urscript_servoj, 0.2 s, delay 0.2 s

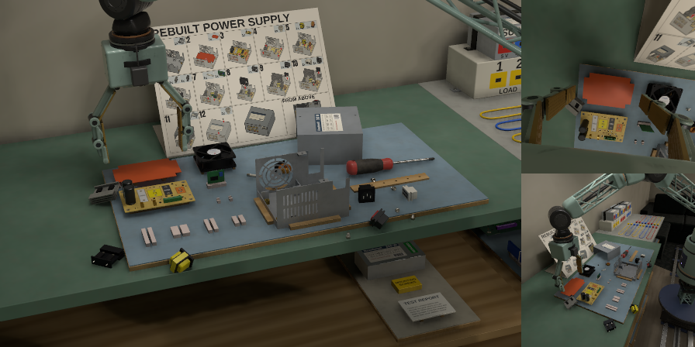R joints -32 58 59 0 63 49, 892 534 73, 0 0 -100, -29 -96 0, 154. Torso joints 67. Base. Camera -548 1178 816, 74 -48 -46, -56 -83 -3
servoj([-0.5546, 1.0103, 1.0263, 0.0009, 1.1052, 0.8529])
rq_move(33)
set_torso([0.067])
set_base([0.000, 0.000, 0.0000])

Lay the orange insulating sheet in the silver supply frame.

servoj([-0.5554, 1.0229, 1.0364, 0.0006, 1.0822, 0.8537])
set_base([0.000, 0.000, -0.0001])
